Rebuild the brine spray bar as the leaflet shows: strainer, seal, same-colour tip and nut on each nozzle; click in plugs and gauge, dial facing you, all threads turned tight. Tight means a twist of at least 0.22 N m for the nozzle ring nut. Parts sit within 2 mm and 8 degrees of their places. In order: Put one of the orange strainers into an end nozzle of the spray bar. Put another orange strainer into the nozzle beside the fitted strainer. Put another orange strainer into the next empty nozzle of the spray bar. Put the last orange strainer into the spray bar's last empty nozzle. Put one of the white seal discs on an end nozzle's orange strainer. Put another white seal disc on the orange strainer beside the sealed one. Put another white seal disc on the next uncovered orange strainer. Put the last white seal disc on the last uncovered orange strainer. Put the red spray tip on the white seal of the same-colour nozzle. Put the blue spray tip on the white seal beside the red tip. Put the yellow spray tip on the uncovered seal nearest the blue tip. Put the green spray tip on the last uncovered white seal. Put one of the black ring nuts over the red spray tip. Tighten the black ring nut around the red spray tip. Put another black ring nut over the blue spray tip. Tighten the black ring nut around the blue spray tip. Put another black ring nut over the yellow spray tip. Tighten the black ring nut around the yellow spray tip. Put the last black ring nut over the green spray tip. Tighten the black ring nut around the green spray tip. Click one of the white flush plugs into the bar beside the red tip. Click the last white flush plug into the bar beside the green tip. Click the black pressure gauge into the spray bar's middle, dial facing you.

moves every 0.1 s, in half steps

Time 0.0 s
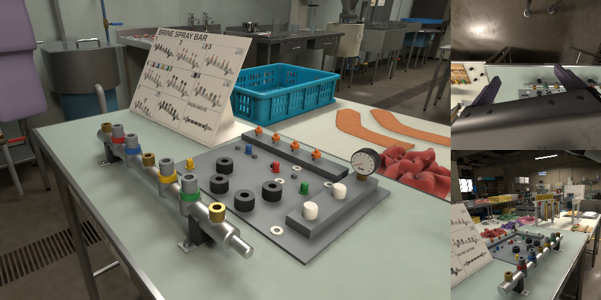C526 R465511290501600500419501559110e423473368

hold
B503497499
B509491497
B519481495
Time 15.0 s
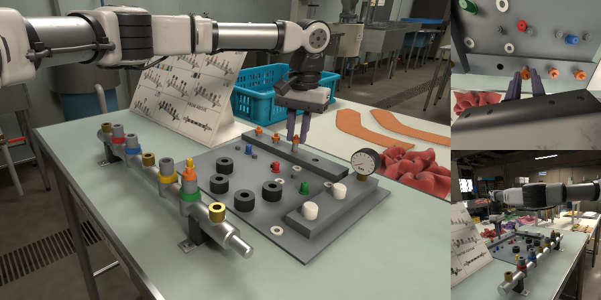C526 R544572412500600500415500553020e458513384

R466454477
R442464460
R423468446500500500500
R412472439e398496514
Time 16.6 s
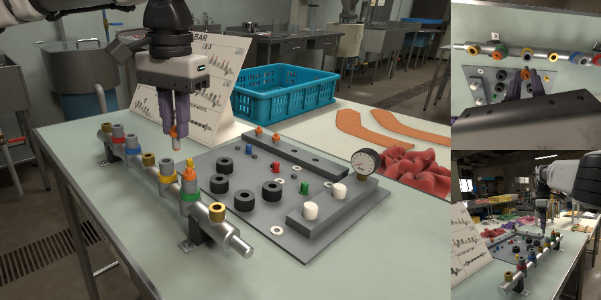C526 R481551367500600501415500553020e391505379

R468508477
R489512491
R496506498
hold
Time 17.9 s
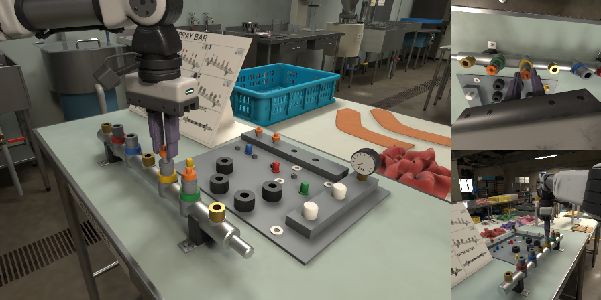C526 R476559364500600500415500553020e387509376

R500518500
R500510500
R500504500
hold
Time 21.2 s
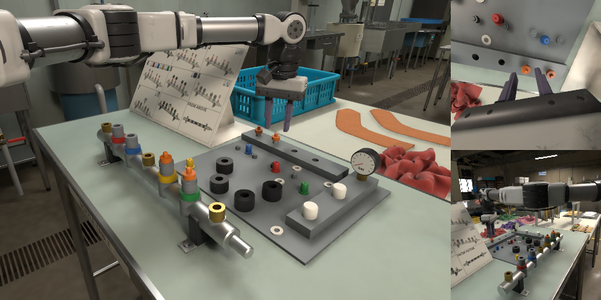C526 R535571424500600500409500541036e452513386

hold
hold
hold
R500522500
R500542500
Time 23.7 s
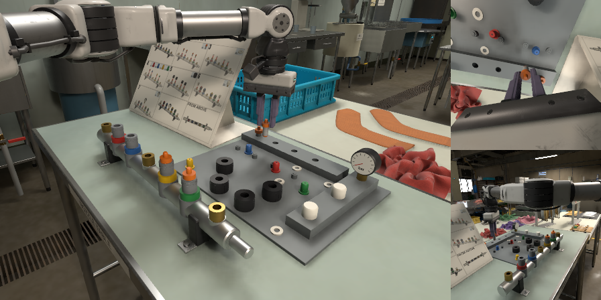C526 R525567420501600501409500541020e439510388

R392474457e381496500
R392474455
R394474455
R394474457
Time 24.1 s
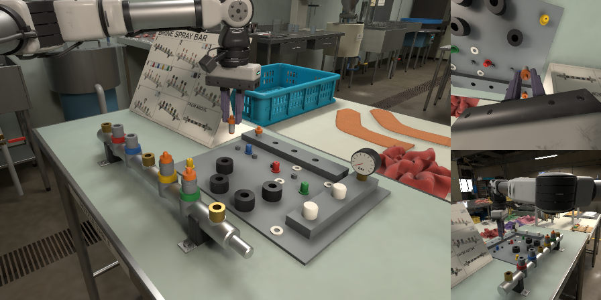C526 R503561411501600501409500541020e416509387

R392474457
R392474457
R394474455
R394474457e398498452
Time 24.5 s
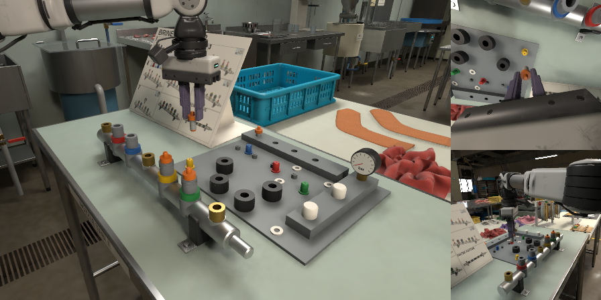C526 R482556402501600501409500541020e394507380

R394474457e403502446
R396476457
R398478458
R417488468e424470436
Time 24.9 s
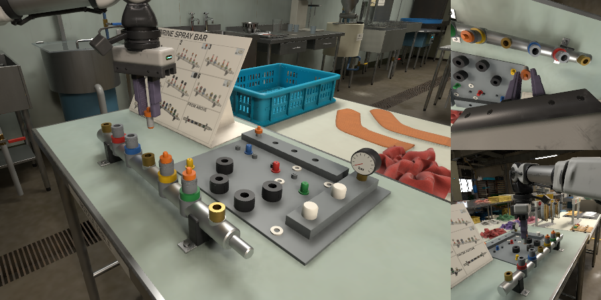C526 R463552395500600501409500541020e375507368

R446504479e448468453
R473512489e476480476
hold
hold
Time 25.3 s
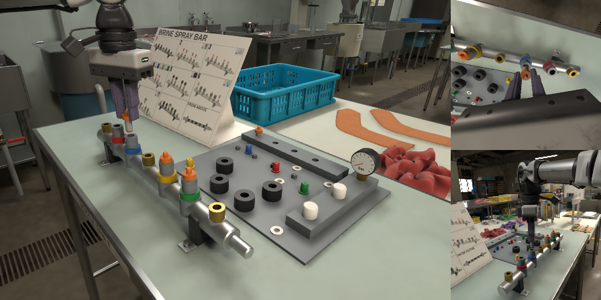C526 R453552391500600500409500541020e368502361

hold
hold
hold
R500508502
R502514502
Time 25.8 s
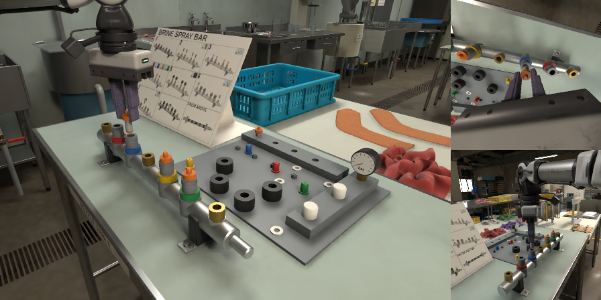C526 R453553391500600500409500541020e368503361

R502522500
R502526500
R500528500
R500528500
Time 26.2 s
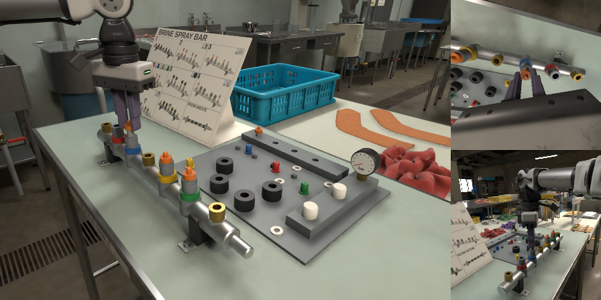C526 R453558391500600500409500541020e368505362

R500524500
R500518500
R500510500
hold
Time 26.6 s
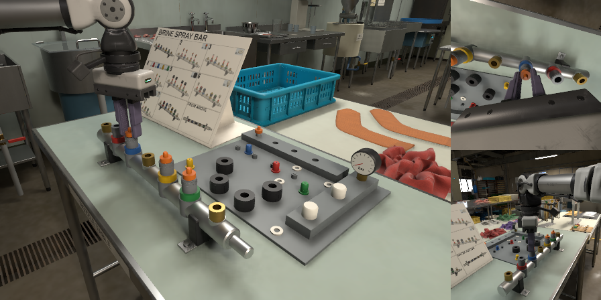C526 R453562391500600500409500541020e368507362

hold
hold
R500500500500500500516
hold
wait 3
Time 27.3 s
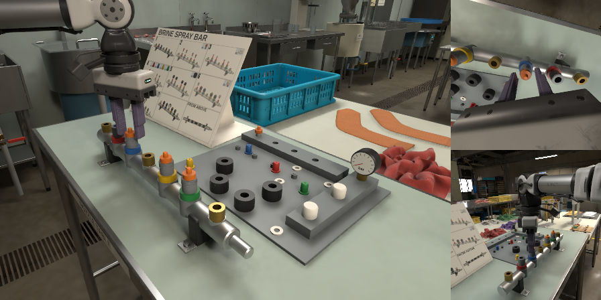C526 R453562391500600500409500541036e368507362

hold
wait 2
R500478500
R506460503500496500500
R525454513500490500500
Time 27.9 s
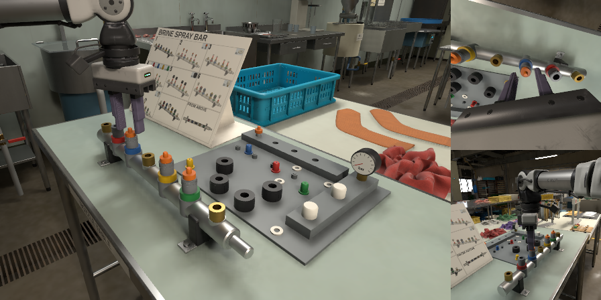C526 R454558391500600500409500541036e368505362

R548468521502482500500
R575488532502472500500
R593508537504464498500
R600518542504458498500
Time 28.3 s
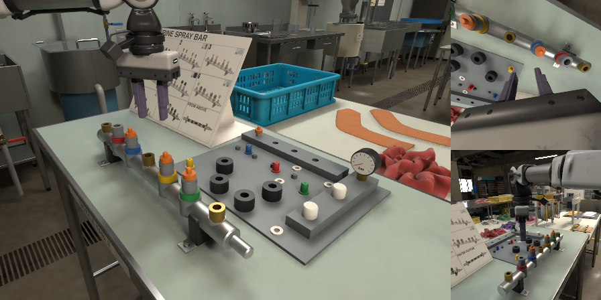C526 R465554396500600501404500527036e380501372

R600522544504456500500
R598522546504452500500
R598522548506450501500
R598522550506450501500
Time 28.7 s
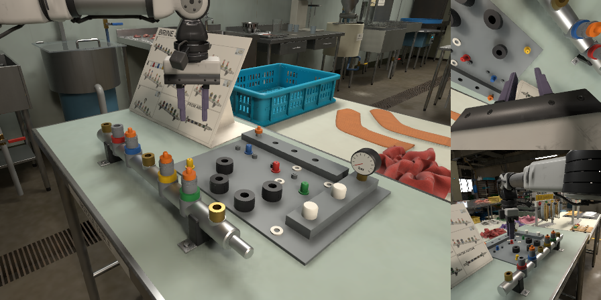C526 R487559406499600504400499491036e400501382

R597522552506450501500
R593522555506450501500
R591522559506452501500
R586522565506454501500
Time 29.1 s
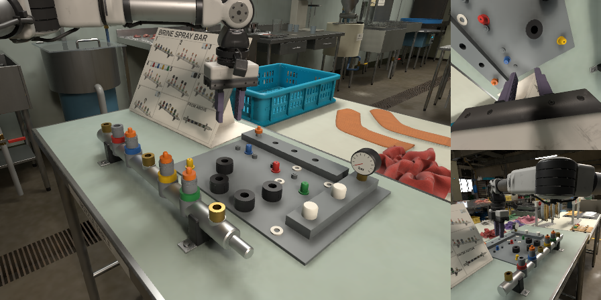C526 R506563417497600506409499458036e422502387

R579522570506458501500
R573524576504462502500
R565526573504468502500
R547530553504480500500
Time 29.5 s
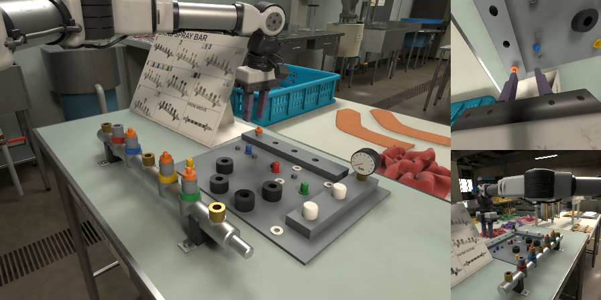C526 R522567431493600506424499435036e444505387

R525530531502490500500
R509520515
hold
hold
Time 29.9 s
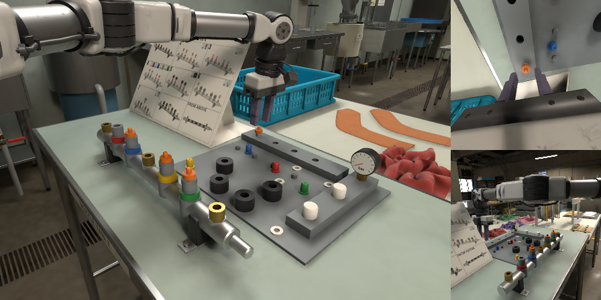C526 R525571435493600506427499432036e451508386

hold
hold
R500522500
R500542500
R500540500
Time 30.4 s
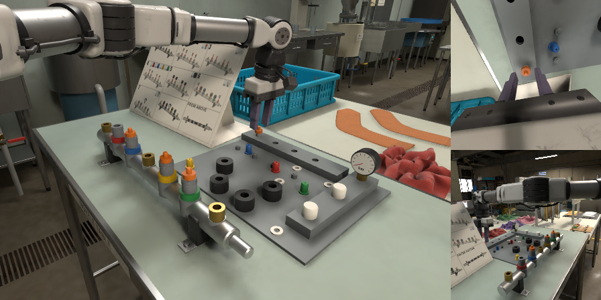C526 R525575435493600507427500432036e451510386

R500520502
hold
hold
hold
R500500500500500500479
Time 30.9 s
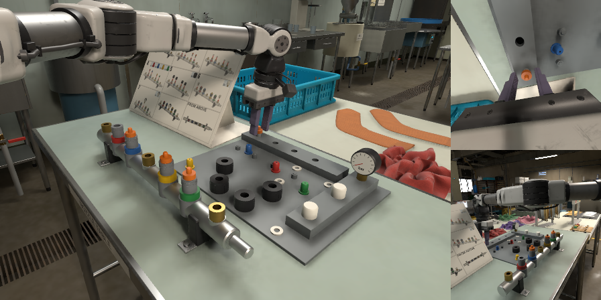C526 R525578435493600507427500432036e451511386

hold
hold
hold
hold
hold
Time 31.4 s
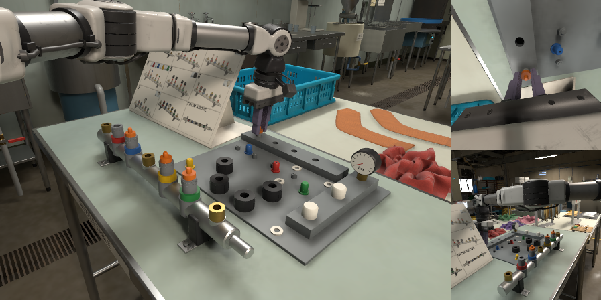C526 R525578435493600507427500432020e451511386

R500488500500500500493
R500468500500500500504
R495454493
R484454480
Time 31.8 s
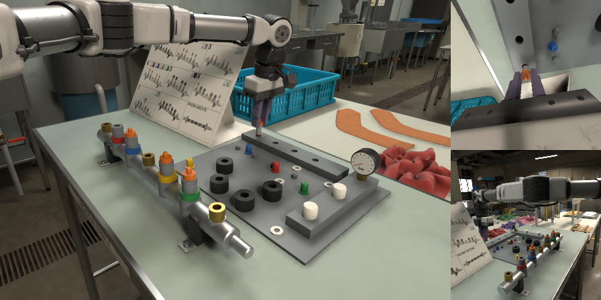C526 R524571434493600507427500432020e450509386

R466462462e437480508
R445470442500500500500e409488509
R429474429e393484505
R419476426e392480499
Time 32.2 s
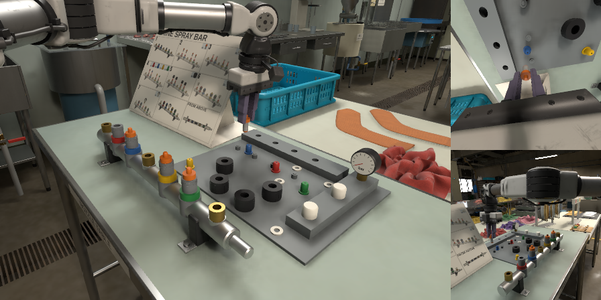C526 R513565423494599508427501432020e434505388

R414476433e396482494
R409476441
R404476450
R400476458
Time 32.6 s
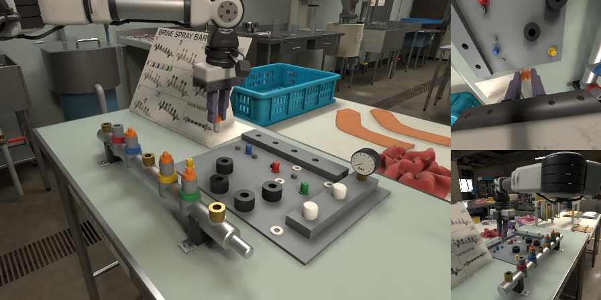C526 R495561411493599508427501432020e413501386

R397476466
R392476473
R391476481
R391476487
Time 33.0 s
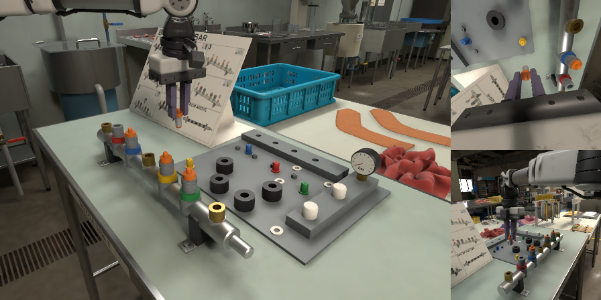C526 R473556406493599508427500432020e392498378

R392478491
R392478493
R394478493500500500500
R398480494
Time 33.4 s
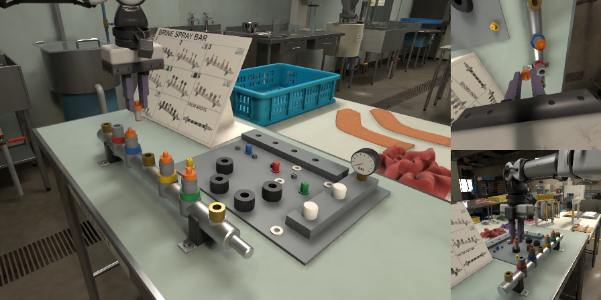C526 R452551405494599508427501432020e374496366

R418492496e441506446
R448506497e463514466
R476512500
R492508499
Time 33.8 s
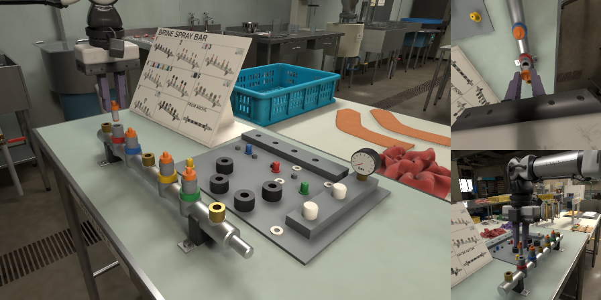C526 R442552405493599508427500432020e366497358

hold
hold
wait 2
R502508500
R502516500
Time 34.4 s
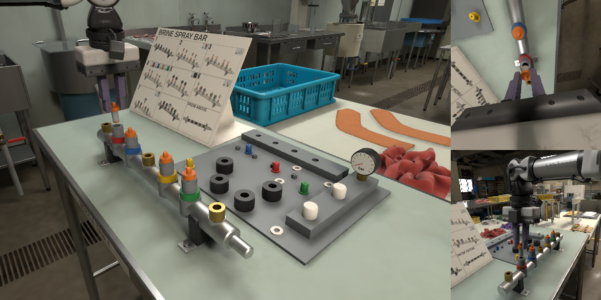C526 R442553404493599508427500432020e366498358

R502526500
R500528500
R500530498
R500526500
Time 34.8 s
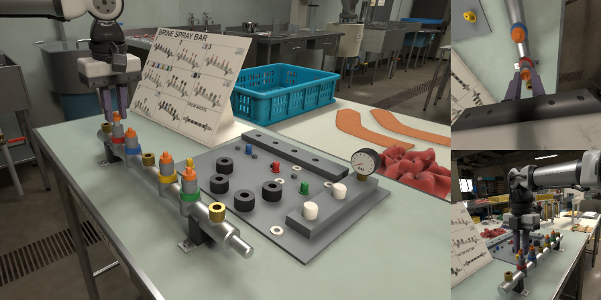C526 R442559404493599508427500432020e366500359

R500524500
R500518500
R500510500
R500504500
hold
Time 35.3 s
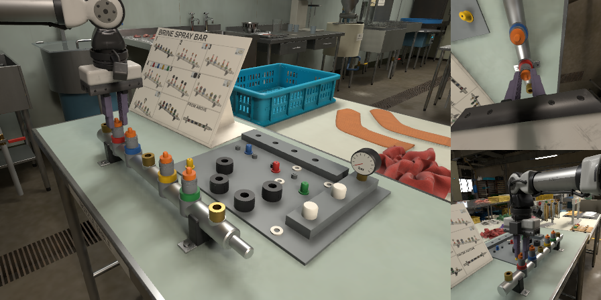C526 R442561404493599508427500432020e366502359

hold
R500502500500500500515
hold
hold
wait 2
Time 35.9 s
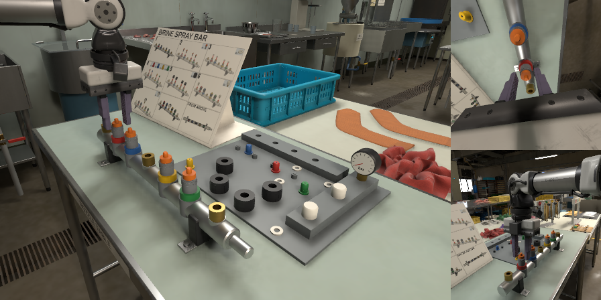C526 R442562404493599508427500432035e366502359

hold
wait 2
R502478500500498500500
R508458501500494500500
R530456499500486500500
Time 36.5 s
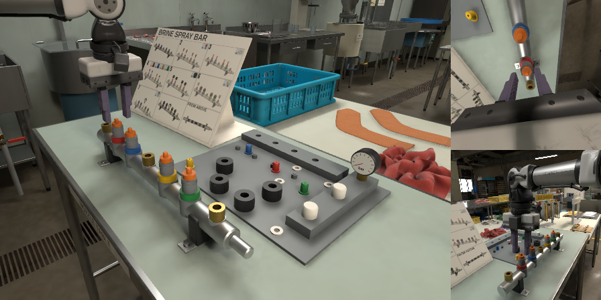C526 R443556404493599507429500430035e366500359

R557472496498478498500
R585494494498468498500
R601512494498460498500
R611524493498454498500
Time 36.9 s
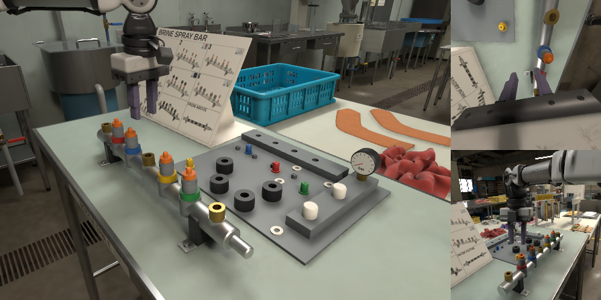C526 R461556403493600504447500415035e377498369

R613526493498450498500
R613526491500446498500
R613526491500444496500
R613526493500442496500
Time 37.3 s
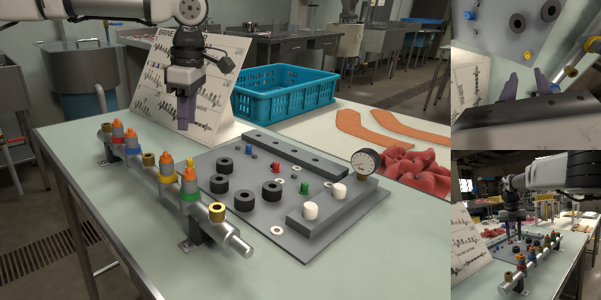C526 R484561401494600501482500402035e396499380

R611526493500440496500e593524535
R613526493502440496500
R613526493502440496500
R613526493502442496500
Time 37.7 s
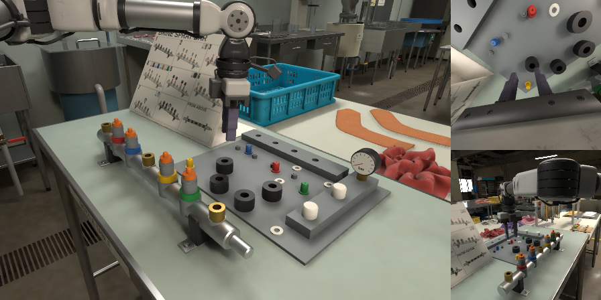C526 R504566400496600499519500402035e417503387

R611528493502446496500
R613526495502448496500
R613526495502452496500
R611528495502456496500
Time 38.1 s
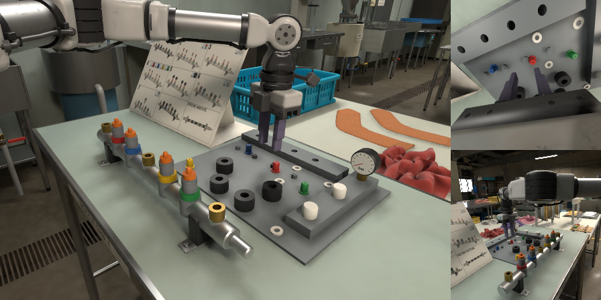C526 R529572399499600499556500417035e438506388

R603530496504464496500
R575532497502476498500
R542532498502488498500
R516522502
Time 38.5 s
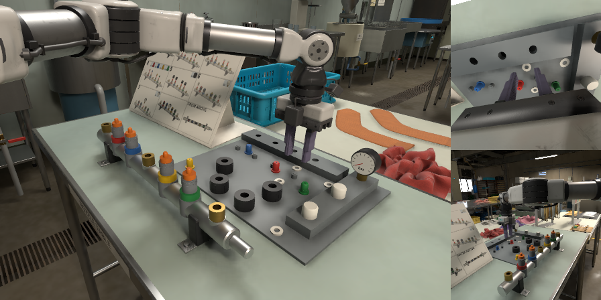C526 R543578398500600500568500427035e453510386

hold
R500500500
R500498500500500500500
hold
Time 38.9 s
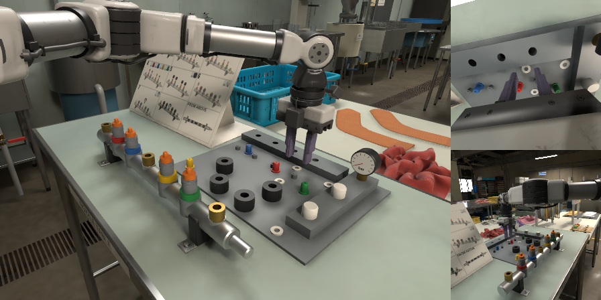C526 R543578398500600500568500427035e454511386

R500500500
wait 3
R498506498
R498512496
R498526496
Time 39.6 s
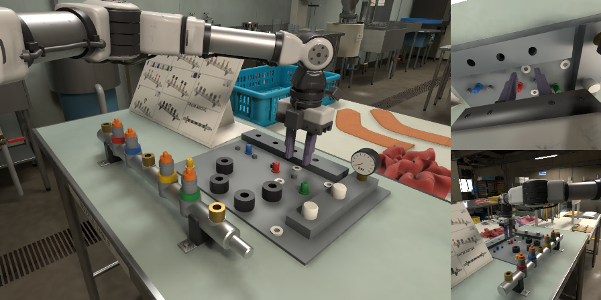C526 R543580398500600500568500427035e454511386

R500534498
R500530500
R500516500
hold
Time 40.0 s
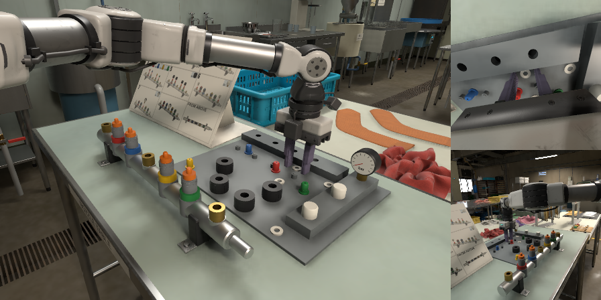C526 R543585397500600500568500427035e454514385

hold
R500502500500500500480
hold
hold
hold
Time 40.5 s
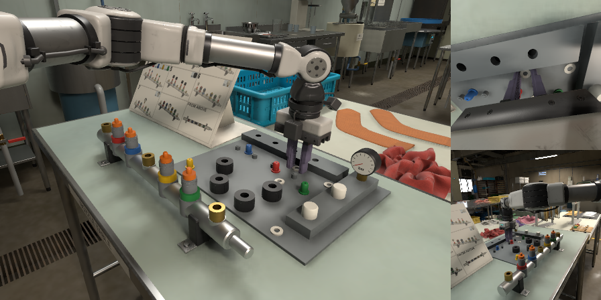C526 R543585397500600500568500427020e454514385

hold
hold
R498498502500500500493
R492480501500500500504
R482458502
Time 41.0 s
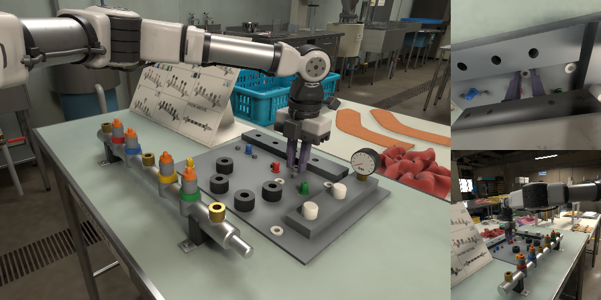C526 R542584397500600500568500427020e453513386

R453446503
R423448504
R401458506
R393466507e393482505
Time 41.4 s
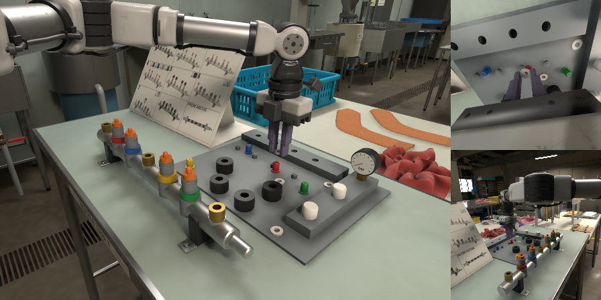C526 R529574398501600501568500427020e439507388

R389470507e390486499
R389472505e394488493
R391470507
R389474507
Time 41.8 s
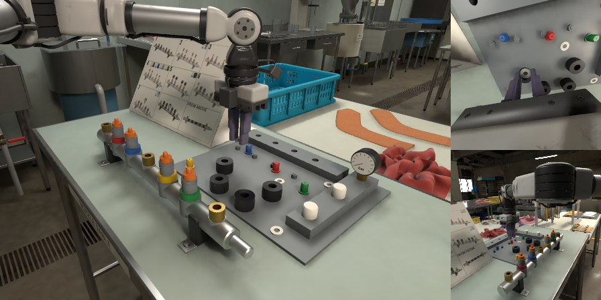C526 R507568400501600501568500427020e417504387

R391472507
R391472507
R391472507
R391472507
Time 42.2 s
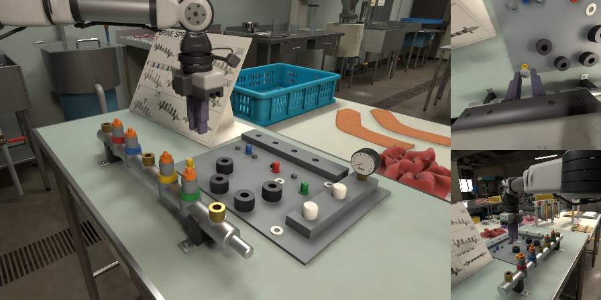C526 R487563401500600501568500427020e396501380

R391472507
R391472507
R391470505
R391472505
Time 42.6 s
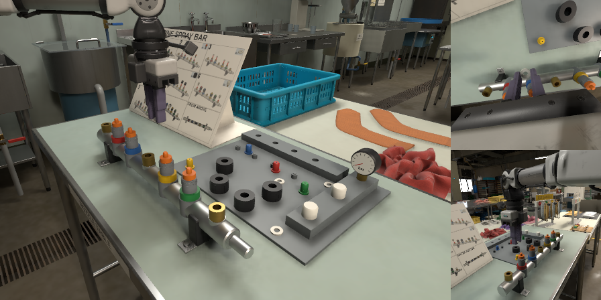C526 R462557403500600501568500427020e378497369

R395476506e426502436
R405482507498500500500e437506442
R431496505
R462508502
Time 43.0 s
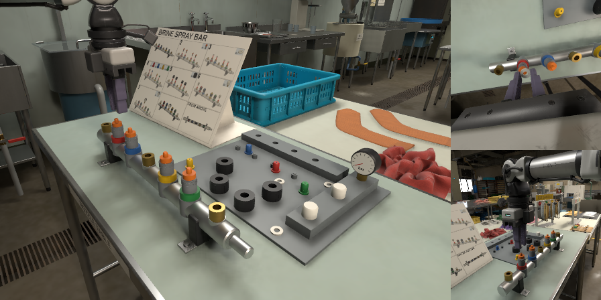C526 R443553404501600500568499427020e365498358

R486512501
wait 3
R500500500
hold
hold
